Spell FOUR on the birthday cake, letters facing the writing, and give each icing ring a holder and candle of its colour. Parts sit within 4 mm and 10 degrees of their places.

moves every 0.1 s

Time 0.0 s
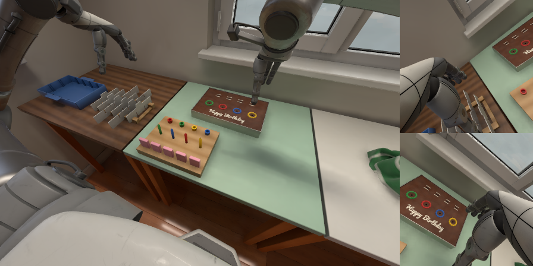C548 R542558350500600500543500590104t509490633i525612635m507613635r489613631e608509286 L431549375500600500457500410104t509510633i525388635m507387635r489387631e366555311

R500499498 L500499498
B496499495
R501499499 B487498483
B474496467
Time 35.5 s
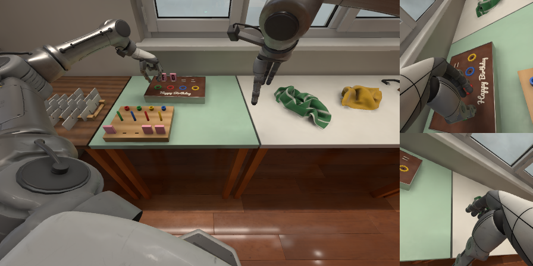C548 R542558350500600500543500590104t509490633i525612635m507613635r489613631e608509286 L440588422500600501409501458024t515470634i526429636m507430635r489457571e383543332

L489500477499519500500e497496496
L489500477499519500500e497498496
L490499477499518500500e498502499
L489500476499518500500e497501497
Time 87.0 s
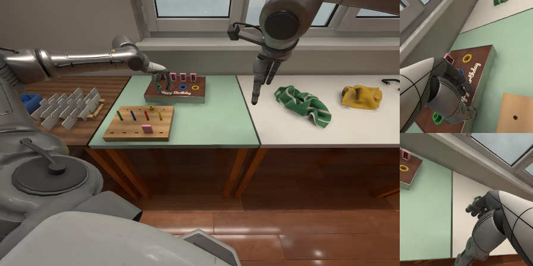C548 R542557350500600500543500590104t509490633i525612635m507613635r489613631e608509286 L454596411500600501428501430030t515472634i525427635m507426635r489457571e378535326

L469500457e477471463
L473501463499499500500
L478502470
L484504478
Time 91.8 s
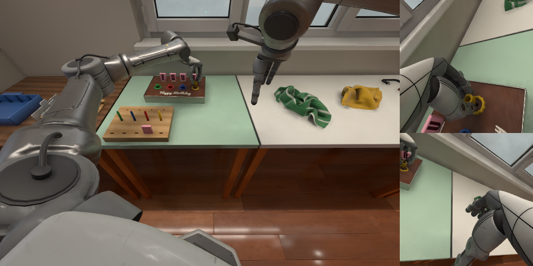C548 R542558350500600500543500590104t509490633i525612635m507613635r489613631e608509286 L492599437500600500427500432015t516465634i525434635m507434635r489453560e416551353

L500504498t499488496
L500504499500500500500t499488496
L500504499t499488497
L500504499t498488497
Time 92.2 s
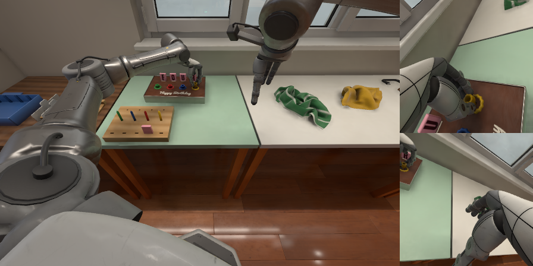C548 R542558350500600500543500590104t509490633i525612635m507613635r489613631e608509286 L492601437500600501427501432015t516465634i525434635m507434635r489453560e416552353

L500505498t498488497
L500505498t498488496
L500504498t498488496
L501503499t498488496
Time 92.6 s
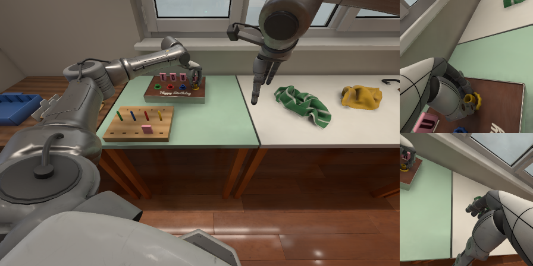C548 R542558350500600500543500590104t509490633i525612635m507613635r489613631e608509286 L492604437500600501427501432015t516465634i525434635m507434635r489453560e415554353

L501502499t498488496
Lt498488496
L500499498t498488497
Lt498488497
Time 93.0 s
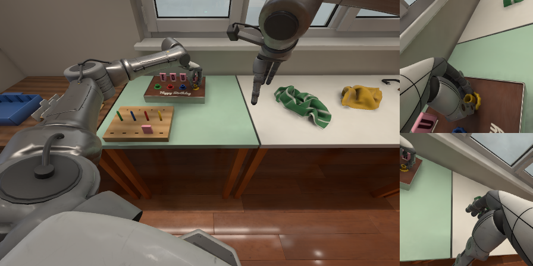C548 R542558350500600500543500590104t509490633i525612635m507613635r489613631e608509286 L492604437500600501427501432015t516465634i525434635m507434635r489453560e416554353

Lt498490497m500505498
Lt499496499i500502500m500502500
Lt500500499i500499500m500499500
hold
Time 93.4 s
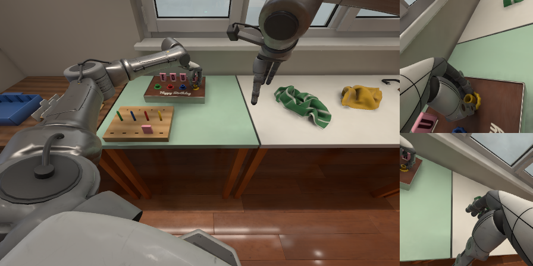C548 R542558350500600500543500590104t509490633i525612635m507613635r489613631e608509286 L492604437500600501427501432017t516466634i525434635m507433635r489453560e416554353

L500500498t500501500i500499500
Li500499500m500499500
Lt500502500i500497500m500498500
L501499499t500502500i500496500m500497500
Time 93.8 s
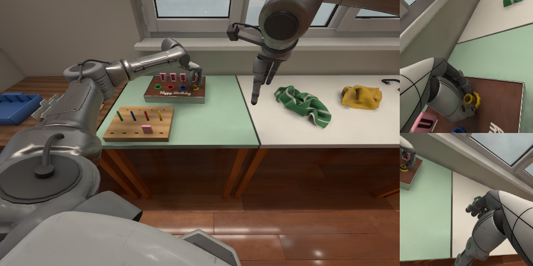C548 R542558350500600500543500590104t509490633i525612635m507613635r489613631e608509286 L492605437500600501427501432020t515468634i525432635m507431635r489453560e415554353

L501496499
L501487499i500497500e504493502
L498479495t500501500i500499500m500499500r500502505e498487500
L491474483m500499500e485486495
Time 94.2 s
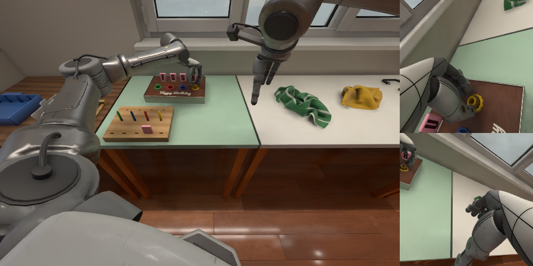C548 R542558349500600500543500590104t509490633i525612635m507613635r489613631e608508286 L491599435500600501427501432025t515470634i525428635m507429635r489455563e415551352

L484475471r500501506
L479479462r500501506
L475487457499499500500r500501505
L474492455
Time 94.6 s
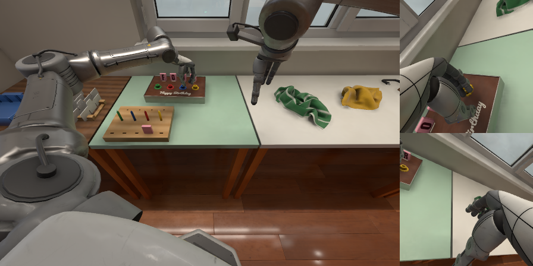C548 R542558350500600500543500590104t509490633i525612635m507613635r489613631e608509286 L481592419500600501428501431025t515470634i525428635m507429635r489456570e399545344

L474495454499499500500t500498500i500502500m500502500r500501502
L474497454t500499500i501500500m500501500
L474497453t500495499i500502499m500502499r500500499
L474497453498499500500t500499500i500502500m500502500r500499500
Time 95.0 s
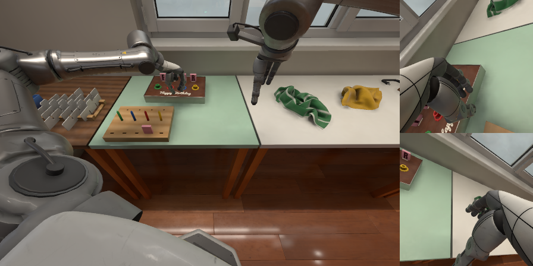C548 R542558350500600500543500590104t509490633i525612635m507613635r489613631e608509286 L471591402500600501428501430022t516468634i526429635m507430635r489457571e382537330

L474498454i499500500m500501500
L475499456t500496499i500501500m500502500r500500499
L477499458t500500501i500501500m500501500r500501500
L480500463499499500500t500499500i501500500
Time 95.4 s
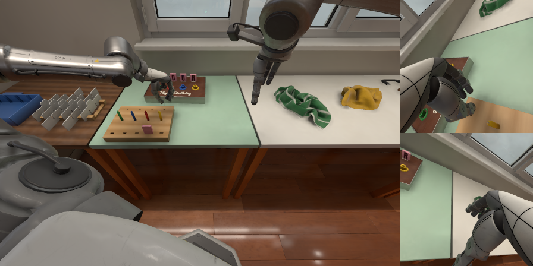C548 R542558350500600500543500590104t509490633i525612635m507613635r489613631e608509286 L461590383500600501429501430018t516465634i525431635m507432635r489456570e371525314

L484501470t500503501i500499501m500499501r500500501
L489503479t500501500i500499500m500499500
L493504487t500496499i500502499m500502499
L497502493t500499500i500502500m500501500
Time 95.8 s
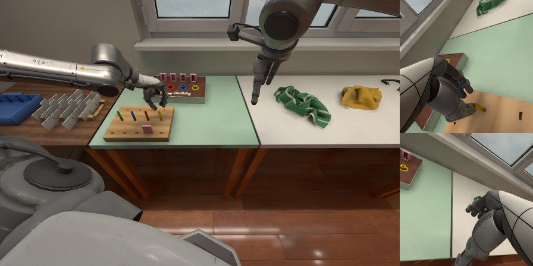C548 R542558350500600500543500590104t509490633i525612635m507613635r489613631e608509286 L455592374500600500430500429017t516465634i526432635m507433635r489457571e369517304

hold
hold
L500499499
L500501499
L500508498
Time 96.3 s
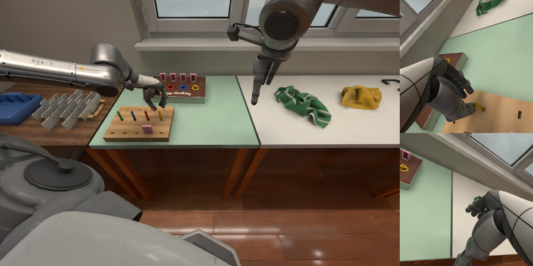C548 R542558350500600500543500590104t509490633i525612635m507613635r489613631e608509286 L455592373500600500430500429018t516466634i526432635m507433635r489457571e369517304

L500515498t500498500i500503500m500503500
L500518498500500501500t501496500i500505500m500505500
L500518499i500505500m500505500
L500515499t501496500i500506500m500505500
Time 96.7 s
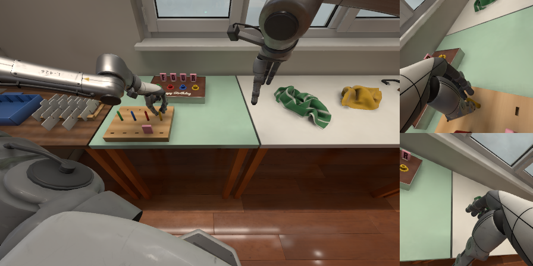C548 R542558350500600500543500590104t509490633i525612635m507613635r489613631e608509286 L455600373499600499430499429010t516463634i526436636m507437635r489457571e369520307

L500509498t501496500i500506500m500505500
L500503498501500500500i500506500m500505500
Li500505500m500505500
Lt500497499i499502499m500501499r500500499
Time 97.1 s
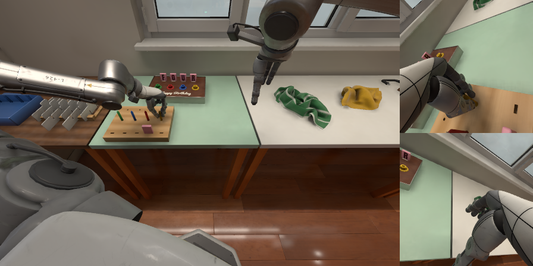C548 R542558350500600500543500590104t509490633i525612635m507613635r489613631e608509286 L455602373499600500430500429002t517461634i526443636m507442636r489457571e369521307

Lt500496499r500500497
L501497499t501493499i499502499m500503499r500500497
L501487499t501494499r500500497
L502476502
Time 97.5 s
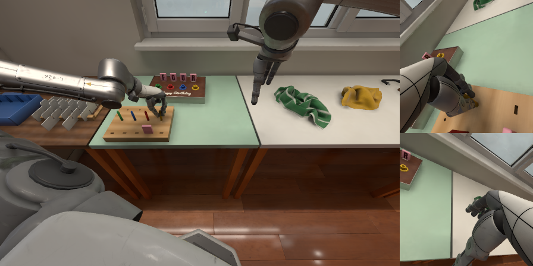C548 R542558350500600500543500590104t509490633i525612635m507613635r489613631e608509286 L455600373500600500430500429001t517459635i526442636m507442636r489456568e369520306

L506469509t500496499i500504499m500504498r500499498
L512469518
L520478531
L526487541e519530543
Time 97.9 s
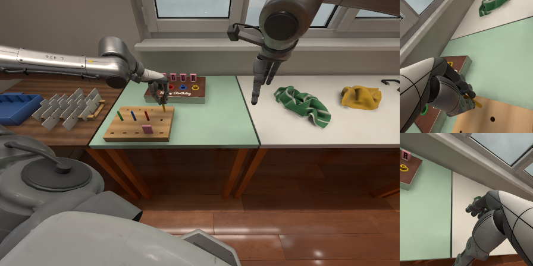C548 R542558350500600500543500590104t509490633i525612635m507613635r489613631e608509286 L460589382500600500429500429001t517460635i526443636m507442636r489456566e371524313

L528493545500501500500
L528494546
L528496545501501500500
L528496545
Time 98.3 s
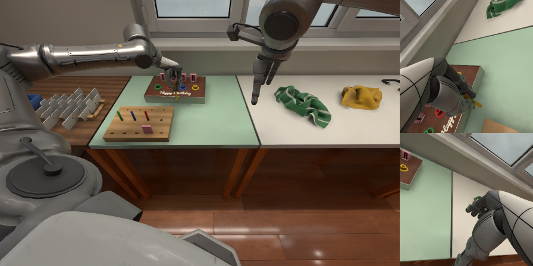C548 R542558350500600500543500590104t509490633i525612635m507613635r489613631e608509286 L470587400500600499428499430001t517460635i526443636m507442636r489455566e383536331

L528497546
L528498546502501500500
L527499545
L525500542e544510526
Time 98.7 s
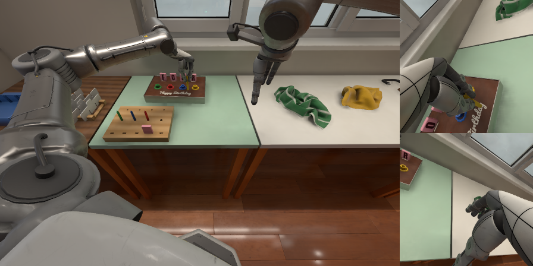C548 R542558350500600500543500590104t509490633i525612635m507613635r489613631e608509286 L484586422500600499427499432001t517460635i526443636m507442636r489455566e401544346

Re500501501 L521501536502500500500e541506521
L517502529
L511505520501500500500
L506505512
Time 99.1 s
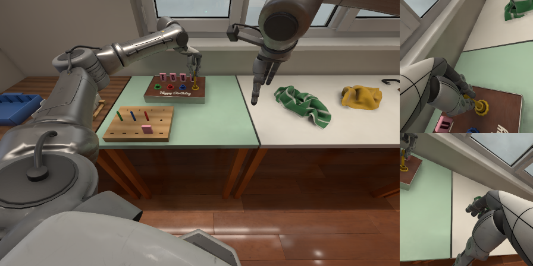C548 R542558350500600500543500590104t509490633i525612635m507613635r489613631e608508286 L492587436500600498426499432001t517460635i526443636m507442636r489455566e415546353

L502503505
hold
hold
L499500499502500500500t501494498i499502499
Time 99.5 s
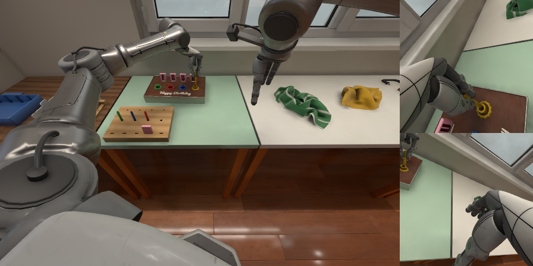C548 R541558350500600500543500590104t509490633i525612635m507613635r489613631e608508286 L492588437500600499427500432001t517460635i526443636m507442636r489455566e417547353

L498503499
L498504498
L499505498
L500505499
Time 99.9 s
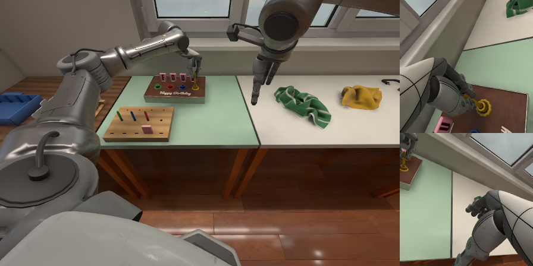C548 R542558350500600500543500590104t509490633i525612635m507613635r489613631e608509286 L491591437500600501427501432001t517459635i526443636m507442636r489455566e416548353

L501505499
L501504498
L501502498
hold
